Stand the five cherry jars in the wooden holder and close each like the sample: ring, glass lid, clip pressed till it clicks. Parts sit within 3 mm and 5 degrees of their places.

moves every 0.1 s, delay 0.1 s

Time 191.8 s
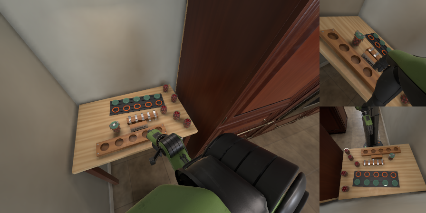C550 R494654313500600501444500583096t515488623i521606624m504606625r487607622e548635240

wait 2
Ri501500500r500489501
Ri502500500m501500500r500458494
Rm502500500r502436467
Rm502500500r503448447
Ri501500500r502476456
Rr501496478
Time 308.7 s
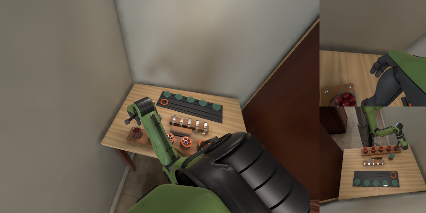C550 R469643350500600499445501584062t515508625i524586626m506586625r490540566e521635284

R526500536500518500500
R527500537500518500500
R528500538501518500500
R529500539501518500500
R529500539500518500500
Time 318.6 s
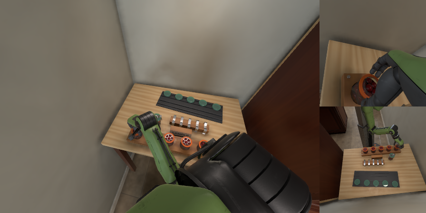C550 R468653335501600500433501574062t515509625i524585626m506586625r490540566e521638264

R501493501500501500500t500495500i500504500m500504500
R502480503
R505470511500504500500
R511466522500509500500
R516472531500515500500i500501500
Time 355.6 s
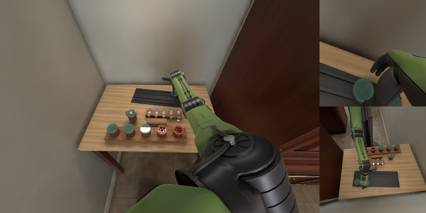C550 R532661427500600500534500594070t515504625i524589626m507590625r490540566e537601331

R499514501500497500500
R500515500500497500500
R501514499500497500500
R501510499
R500505500501499500500t500503500i500497500m500496500
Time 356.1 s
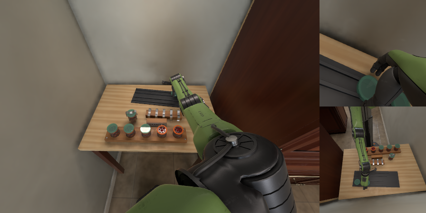C550 R532668427500600499529501596070t515504625i524589626m507590625r490540566e534599333

R500502500t500511500i500489500m500489500
R500502499
Rt500503500i500499500m500499500r500500499
Rt500507499i499499499m500497499r500500497
Rt500513498i499496499m500495498
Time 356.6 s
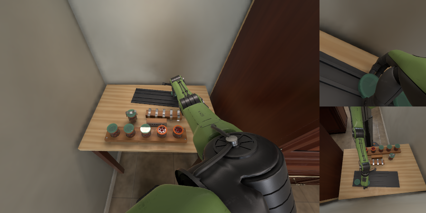C550 R531670427500600500529500596056t515511625i524582626m507583626r490540566e534600333

Rm500493499r500500497
Rt500514499i500492500m500490499r500500497
Rr500500497
Rr500500497
Rt501515498r500501497
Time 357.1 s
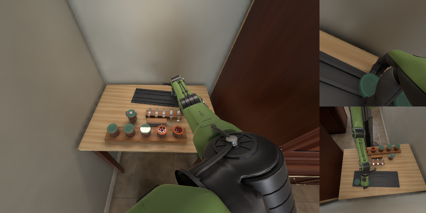C550 R531670427500600500529500596052t515513625i524580625m507581625r490540561e534600333

R499493500500501500500
R499479498500504500500r500501497
R498469492500507500500
R495467481500508500500
R492469474499507500500r500501499
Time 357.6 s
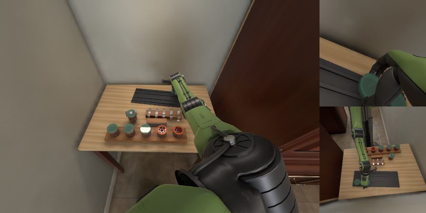C550 R531661424500600500535500594052t515513624i524580626m507581626r490541557e540606328

R488475464499506500500
R485482454500504500500
R483489446
R482492444499499500500
R481494444499496500500
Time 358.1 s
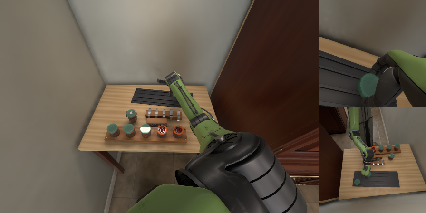C550 R524650402500600501542499591052t515513624i524580626m507581626r490542556e550618314

R481495445499493500500
R481495444499491500500
R481495444499489500500
R481495444499486500500
R481495444499484500500
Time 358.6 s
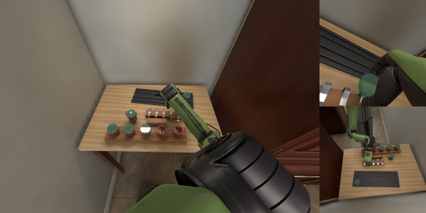C550 R516647374500600500528500596052t515513624i524580626m507581626r490542556e557627298

R480495445499482500500
R481495445499481500500
R481497447499480500500
R483500450500480500500
R486504462500483500500
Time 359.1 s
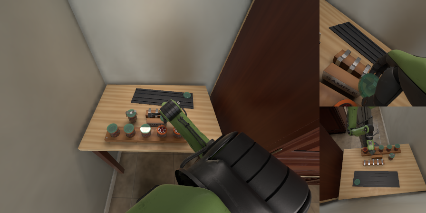C550 R507645346501600500496500600052t515513624i524580626m507581626r490542556e559633279

R490508475500488500500
R494507487499493500500
R497504495
R498501499
hold
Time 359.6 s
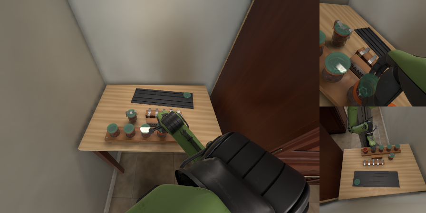C550 R504647337501600500480500598052t515513624i524580626m507581626r490542556e559634271

hold
hold
R500502499
R501505497500499500500
R501507497
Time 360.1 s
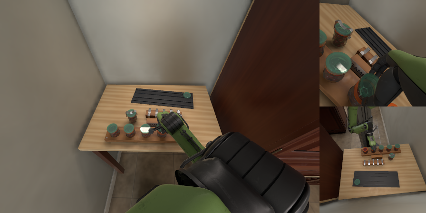C550 R504648336500600500480501598052t515513624i524580626m507581626r490542556e559634270

R500507498500499500500
R499506500500499500500
R499506500500499500500
R500505500500499500500
R500504500
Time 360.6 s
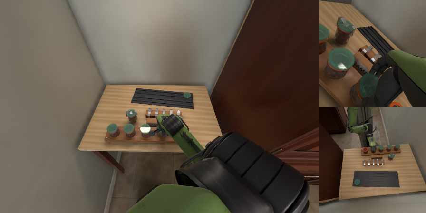C550 R504651336500600499478501598052t515513624i524580626m507581626r490542556e560634268

Rt502515498i499493499r500501500
R500501499
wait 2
R500501500t500511499i499495500m500494499
Rt500504500i500498500m500498500
Rt500499500i500501500m500501500
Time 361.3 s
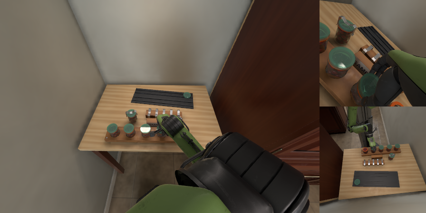C550 R504652336500600500478500597052t516513624i524580625m507581626r490543556e560634268

Rt500498500i500502500m500502500
Rt500497500i500503500m500503500
Rt500496500i500504500m500504500
Rt499496500i500504500r500498504
Rr500499505
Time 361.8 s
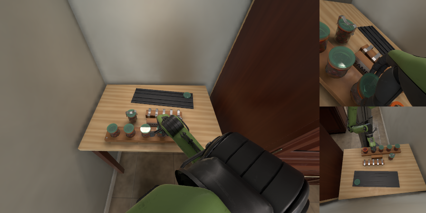C550 R504652336500600499478501597061t516509625i524584625m507585626r490543556e560634268

R500497500t499496500i500504500m500504500r500499505
R500486501501502500500i500504500r500499505
R502475503500505500500r500499505
R507474512500511500500r500499504
R513481522500516500500
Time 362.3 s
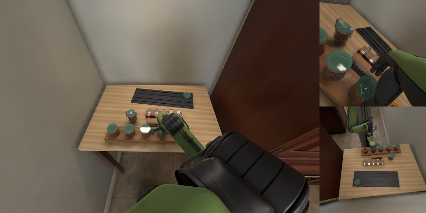C550 R504646337500600500483500598070t515504625i524589626m507589626r490541565e559634274

R517490530500519500500
R519498532500519500500
R520503533500519500500
R521505533500519500500
R521506535500519500500
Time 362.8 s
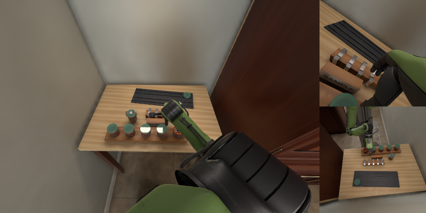C550 R513643352500600500516500599070t515504625i524590626m507589626r490540566e562629289

R522506536500519500500
R523507537500519500500
R525507539501519499500
R526507541501519500500
R527507544501518500500
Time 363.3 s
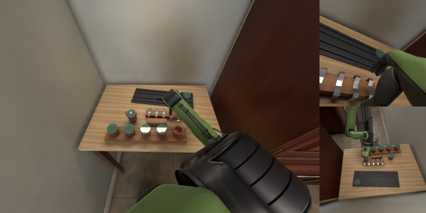C550 R525647371500600499548500588070t515504625i524590626m507589626r490540566e562623301

R528508546500516500500
R529508547500514500500
R529509546501511500500
R530508546501507500500
R530508547
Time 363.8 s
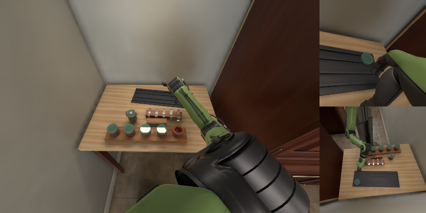C550 R539652395500600499569501572070t515504625i524590626m507589626r490540566e557616314

R529509547
R528511546501496500500
R527512544501492500500
R521514533501491500500
R513514520501492500500
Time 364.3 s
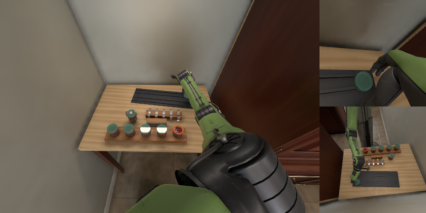C550 R554657419500600499566501575070t515504625i524590626m507589626r490540566e550604328

R505509508
R501503502
hold
hold
R500507499500498500500
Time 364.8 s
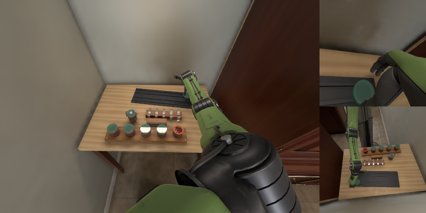C550 R556660422500600500562500578070t515504625i524590626m507589626r490540566e549602329

R500514499500497500500
R500518498500496500500
R500516499500496500500
R500513499500497500500
R499508500500498500500t500503500i500496500m500496500
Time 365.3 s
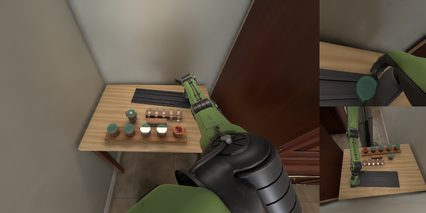C550 R556668422500600499558500582070t515504625i524590626m507589626r490540566e547603329

R500505500t500511500i500489500m500489500
R500502500500499500500t500504500i500498500m499498499
Ri500499500m500498500
R499500500t500503500i500496500m500496500
Rt500503500i500495500m500495500
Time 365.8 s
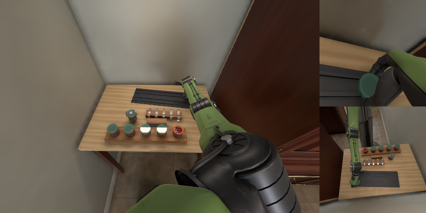C550 R556669422500600499556500583060t515510625i524585626m506584625r490540566e547603329

Rt500504500i500495500m500495500
Rt500502500i499499500m500498500
Rt500508499i499497499m500496499r500500499
Rt501513498i499494499m500494498r500500497
Rt501514498i500493499m499492498
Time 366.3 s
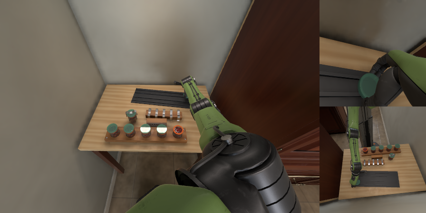C550 R556669422500600500556500583053t515513624i524581625m507581625r490540565e547603329

Rt501515498i500491499m499491498r500500497
Rr500500497
hold
Rm500492499r500500497
hold
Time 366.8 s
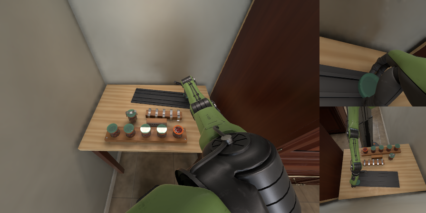C550 R556670422500600499556500583052t515513624i524580625m506580625r490541560e547603329

Rr500501497
hold
hold
R500499500r500501498
hold
hold
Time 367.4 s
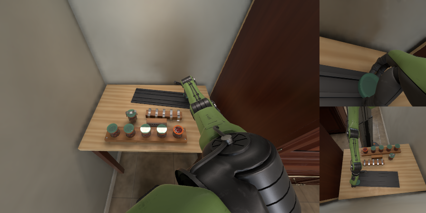C550 R556670422500600499556500583052t515513624i524580625m506580625r490542557e547603329

R498486499500503500500
R496473497500507500500
R489463489500509500500
R481462480500509500500
R472469471
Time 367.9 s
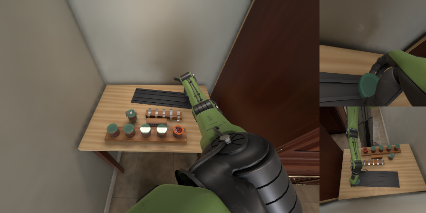C550 R553658419500600500564500577052t515513624i524580625m506580625r490542556e551606325

R466479465500500500500
R462489462499495500500
R461493461499492500500
R460495461499488500500
R460496461499485500500
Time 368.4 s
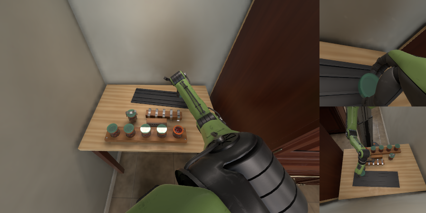C550 R535649401500600500560500580052t515513624i524580625m506580625r490542556e555616314

R461496462499483500500
R461496463499482500500
R462495464500481500500
R464496466500481500500
R466496467499481500500t499515498r500501500
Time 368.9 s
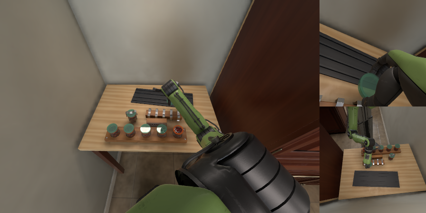C550 R517647382500600500532500595052t515513624i524580625m506580625r490542556e553625303

R467496468499481500500
R467496469500481500500
R469496470500482500500
R475496476500486500500
R483498483499490500500t502515499i499492500
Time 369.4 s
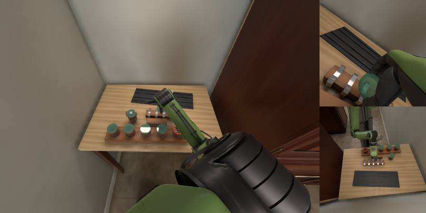C550 R501644366500600500499500600052t514513624i524580625m506580625r490543556e547631294

R491500491
R496500497
hold
hold
hold
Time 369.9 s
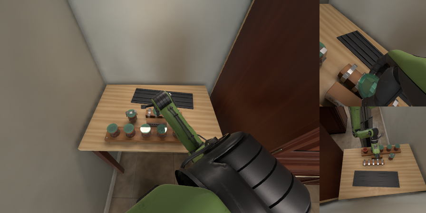C550 R498644363500600499493501600052t515513625i524579626m506580625r490543556e545632293

hold
B496500498
B484500493
B468500486
B453501477
B446502472
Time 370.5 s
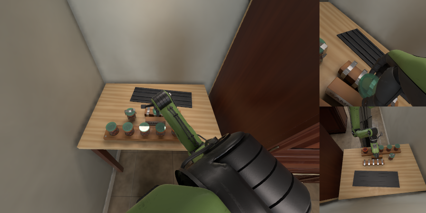C550 R498645362501600499493501600052t515513625i524579626m506580625r490543556e548632289

B445502473
R500500500501500500500 B453502479
B466501485
R497501503 B483501492
R497501503
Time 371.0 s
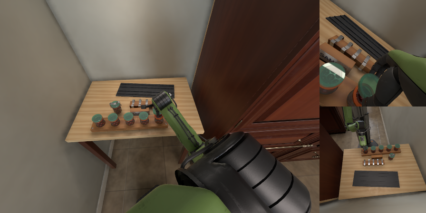C550 R498644363500600500493500600052t515512625i524579626m506580625r490543556e545632293

hold
hold
hold
R501499498500500500500
hold
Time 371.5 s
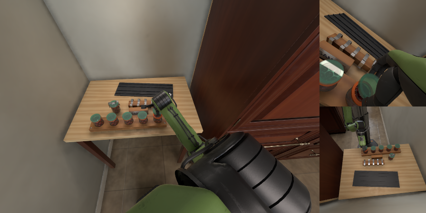C550 R498644363500600500493500600052t515513625i524579626m506580625r490543556e545632293

R499500500
hold
hold
hold
R499505499500499500500
